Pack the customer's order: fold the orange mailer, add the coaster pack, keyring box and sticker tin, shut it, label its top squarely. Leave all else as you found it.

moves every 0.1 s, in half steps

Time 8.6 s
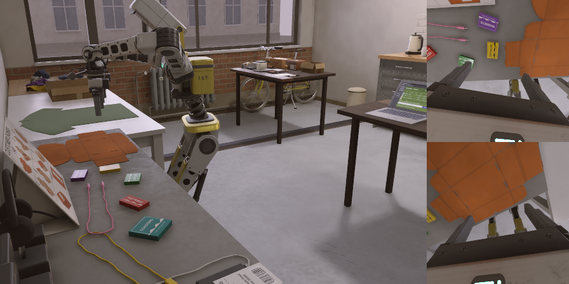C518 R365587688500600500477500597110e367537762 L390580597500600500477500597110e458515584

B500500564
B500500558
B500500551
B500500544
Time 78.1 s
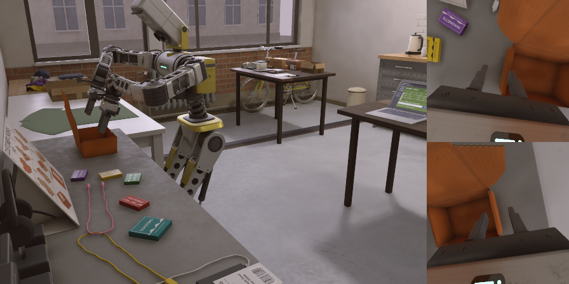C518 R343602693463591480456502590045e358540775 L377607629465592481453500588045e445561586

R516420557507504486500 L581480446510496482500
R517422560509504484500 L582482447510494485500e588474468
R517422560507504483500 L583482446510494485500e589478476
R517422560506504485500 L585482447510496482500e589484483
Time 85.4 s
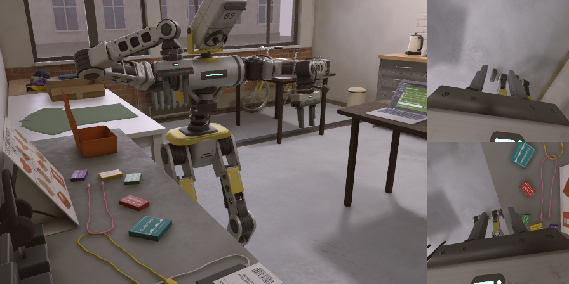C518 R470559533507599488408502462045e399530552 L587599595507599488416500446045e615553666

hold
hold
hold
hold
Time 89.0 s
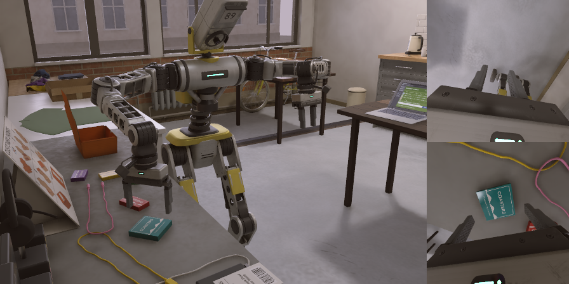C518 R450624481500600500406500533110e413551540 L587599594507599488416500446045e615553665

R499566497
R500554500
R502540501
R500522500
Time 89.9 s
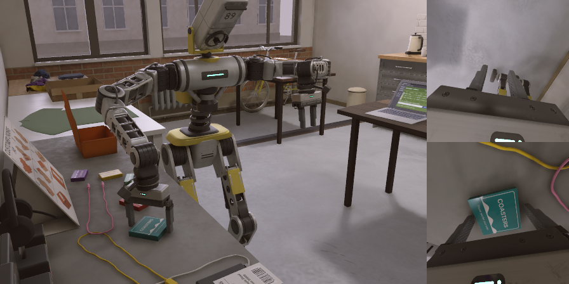C518 R450637480500600500406500533099e416557539 L587599594507599488416500446045e615553665

hold
hold
R500476500
R500432500
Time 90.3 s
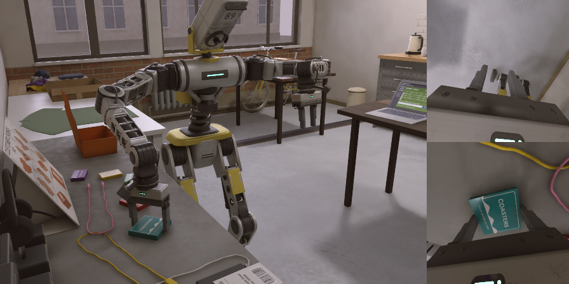C518 R450636481500600500406500533089e415556539 L587599594507599488416500446045e615553665

R501398503e481450506 Le502500501
R503392509
R511404530499490502500
R522424556497476501500
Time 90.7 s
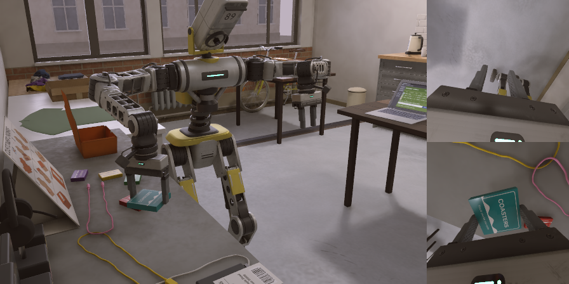C518 R452614483500600499405501530089e409547541 L587599594507599488416500446045e615553665

R530446576494466501500
R535466590493462500500
R539476595494462498500
R540480598494462498500
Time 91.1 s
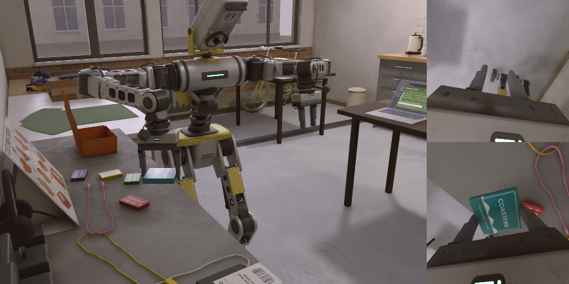C518 R459605502501600494400501504089e400544547 L587599594507599488416500446045e615553665

R540480598494460498500
R540480598494460498500
R540480598494460498500
R540482598494462498500e498486503
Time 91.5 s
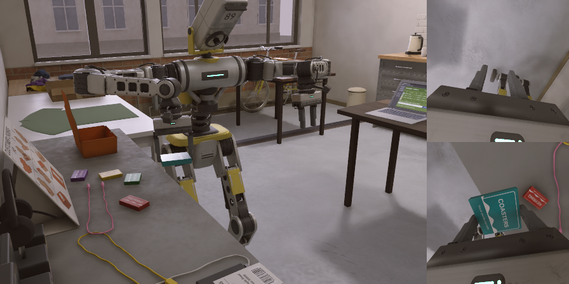C518 R467600523505599489403502474089e396544550 L587599594507599488416500446045e615553665

R531486575496470499500
R516494537
hold
hold
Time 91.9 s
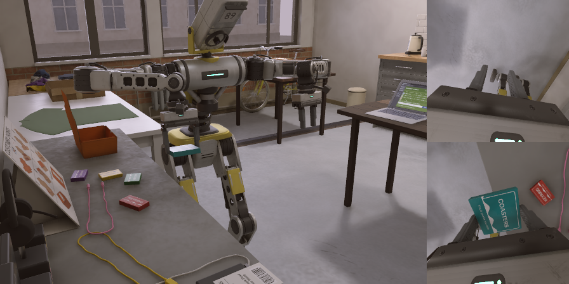C518 R471598533506599488408501462089e396542550 L587599594507599488416500446045e615552665

hold
B496500498
B487500493
B473500485
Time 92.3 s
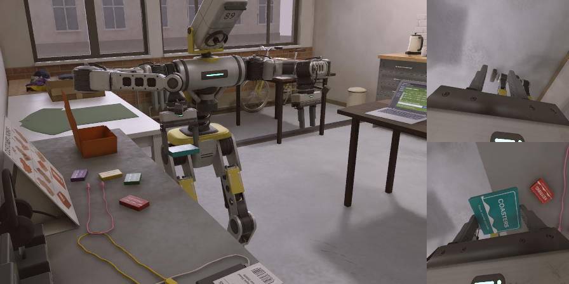C518 R469599535506599488407501463089e394542553 L586599595507599488415500447045e614552666

B460501478
B450501472
R499498502 B443502468
L498500499 B439502466
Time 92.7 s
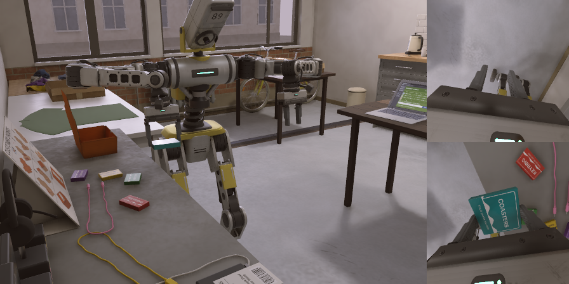C518 R452599555505599488405501470089e378542579 L573599606506599488411500454045e607552674

B440502466
B444502468
B451501472
B461501478
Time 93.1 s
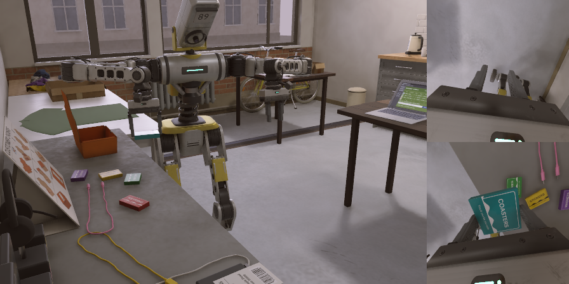C518 R432598582504599487402501479089e362542612 L558599620505599487407500463045e599552684

B474501485
L503502499 B487500492
B497500495
B501500492
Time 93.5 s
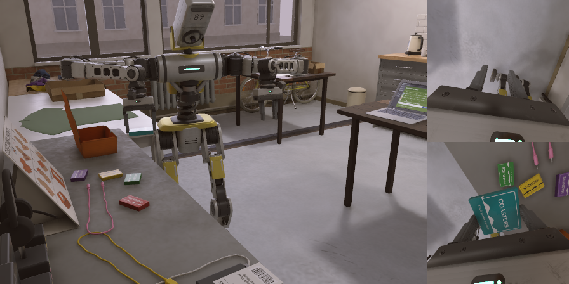C518 R427598590504599487402501483089e358542623 L554599625505599487406500466045e596552688

R501500498 B500500485
B497500477
R499500502 L498498499 B495500469
R499500502 B495500461
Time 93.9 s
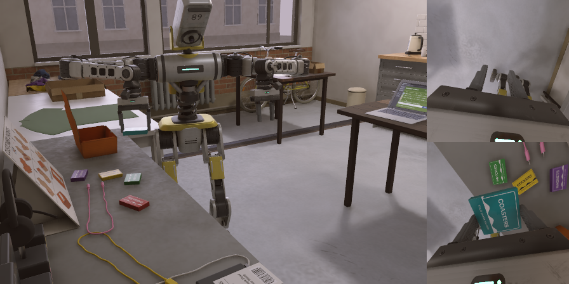C518 R420598593503599487401501489089e353542631 L549599620504599486404500472045e596552680

B494500454
B494500448
R499498502 B493500443
B493501438
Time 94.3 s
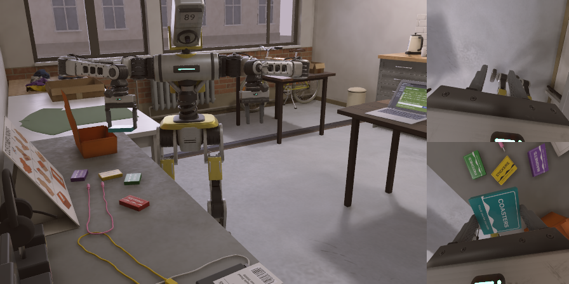C518 R404598604501599486400501505089e344542651 L535599610502599486401500487045e591552662

B492501433
R500500500 L500500500 B492500428
L497500501 B491500424
B491501422
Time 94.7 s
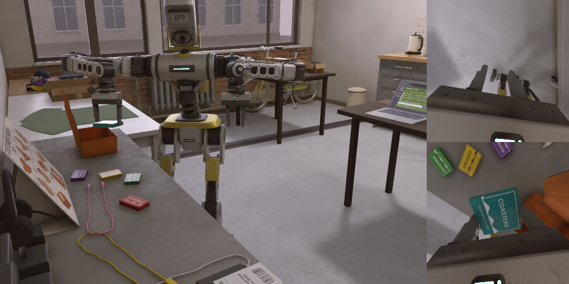C518 R385598623498599487403501526089e337542682 L515599601499599486400500509045e580552640

B490501420
R502500501 B490501418
R499500502 B491501417
B491501416
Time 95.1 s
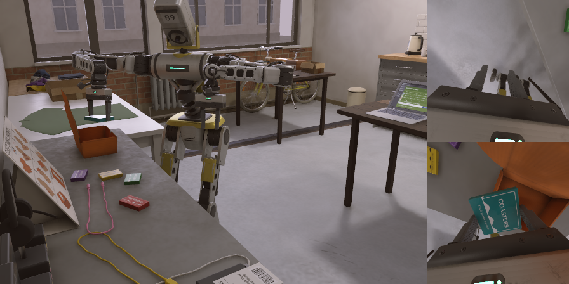C518 R370599649495599487413501549089e337542719 L489599596495599487406500533045e562552617

B491500417
B490500419
B491501421
B491501423
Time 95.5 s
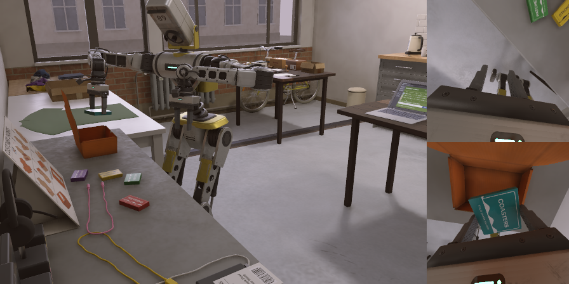C518 R360599679492599489428501569089e346542754 L463599597492599489417500555045e539552600

B492501427
B492500431
B492500436
B493500441
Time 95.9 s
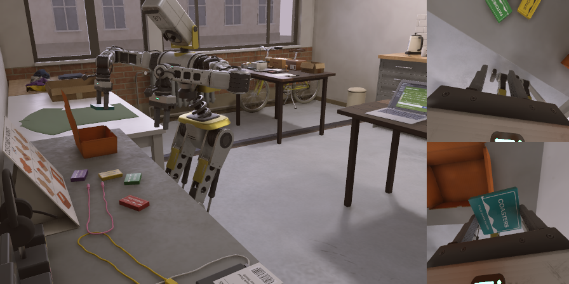C518 R359598705490599491444501583089e361542782 L442599604490599490430500572045e517552590

R501500498 L501500498 B494501446
B495501452
B495500459
B496500466
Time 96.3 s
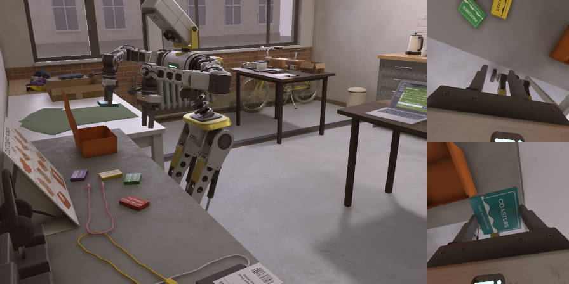C518 R361599723488599493457501590089e374542798 L428599610489599492442500581045e501552586

L502500501 B497500473
B498500481
R499500497 L501500498 B499500489
hold
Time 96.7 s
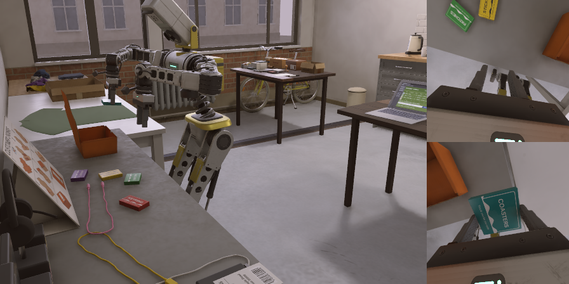C518 R363599730488599494462501593089e380542805 L423599614488599493447500585045e494552585

L501500498
hold
hold
hold
